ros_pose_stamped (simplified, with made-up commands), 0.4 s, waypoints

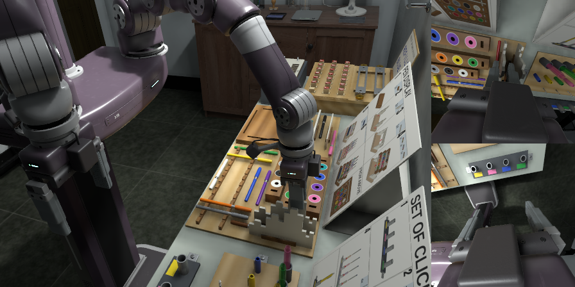R 251 -343 1094, 0 0 -100, 0 -100 0, 94. L 540 -48 908, 9 -1 -100, -1 -100 0, 20. Base. Camera 612 -634 1459, -33 76 -56, 93 35 -8
right_pose: {position: {x: 0.2511, y: -0.3427, z: 1.0941}, orientation: {x: -1.000, y: 0.000, z: 0.001, w: 0.000}}
right_gripper: {position: 0.0940}
left_pose: {position: {x: 0.5403, y: -0.0478, z: 0.9081}, orientation: {x: 0.999, y: -0.007, z: 0.045, w: 0.002}}
left_gripper: {position: 0.0200}
base: {forward: 0.0000, left: 0.0000, turn_left: 0.000}

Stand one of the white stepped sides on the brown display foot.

right_pose: {position: {x: 0.2510, y: -0.3426, z: 1.0941}, orientation: {x: -1.000, y: 0.000, z: 0.000, w: 0.000}}
left_pose: {position: {x: 0.5400, y: -0.0472, z: 0.9039}, orientation: {x: 0.999, y: -0.007, z: 0.045, w: 0.003}}
base: {forward: -0.0001, left: 0.0002, turn_left: 0.000}
